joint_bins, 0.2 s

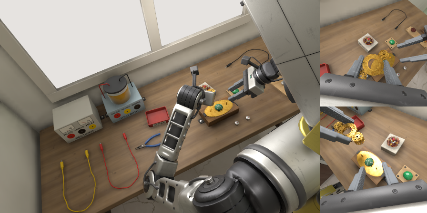R joints 68 68 -84 137 -125 48 30, 383 -126 112, 45 49 -75, 74 -67 0, 44. L joints 35 18 -40 124 -140 88 9, 422 -14 145, 42 -56 -72, -80 -60 0, 51. Torso joints 386. Base. Camera 4 308 737, 61 -20 -77, -49 -86 -16

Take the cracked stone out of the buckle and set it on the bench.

126 102 127 120 113 140 146 102 129 135 138 130 138 130 125 95 128 128 128 128
